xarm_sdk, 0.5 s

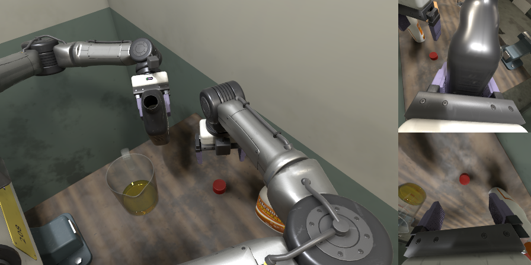R 500 -81 166, 0 0 -100, 81 -59 0, 92. L 440 113 206, -41 -78 -47, -89 46 0, 57. Camera 219 -380 708, 39 54 -75, 78 -63 -4
right.set_servo_cartesian([500.4, -80.9, 165.6, -180.0, 0.0, 53.9])
right.set_gripper_position(831)
left.set_servo_cartesian([439.9, 112.6, 206.3, 180.0, -61.7, -117.7])
left.set_gripper_position(513)

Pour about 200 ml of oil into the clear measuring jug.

right.set_servo_cartesian([500.4, -80.9, 165.4, -180.0, 0.0, 53.9])
left.set_servo_cartesian([467.1, 95.3, 163.2, 180.4, -77.5, -103.4])
left.set_gripper_position(434)
